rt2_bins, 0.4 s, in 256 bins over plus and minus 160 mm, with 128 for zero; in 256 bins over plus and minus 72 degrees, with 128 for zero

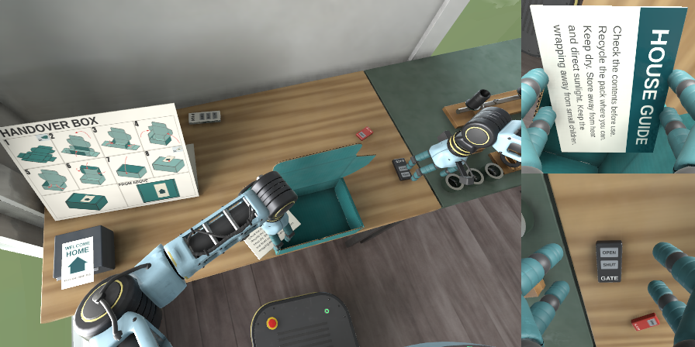R 470 -364 893, 3 0 -100, 3 100 0, 71, tips 18 -44 131, 19 44 131, -19 44 131, -19 -44 131. L 395 115 899, 0 1 -100, 88 48 0, 94, tips 19 55 131, 19 -55 131, -19 -55 132, -19 55 132. Base. Camera 221 182 1607, 41 -10 -91, -19 -98 2

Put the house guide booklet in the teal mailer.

0 128 127 128 128 128 128 91 128 128 128 128 128 128 128 128 128 128 128 128 143 53 115 128 128 100 75 128 128 128 128 128 128 128 128 128 128 128 128 128 128 128
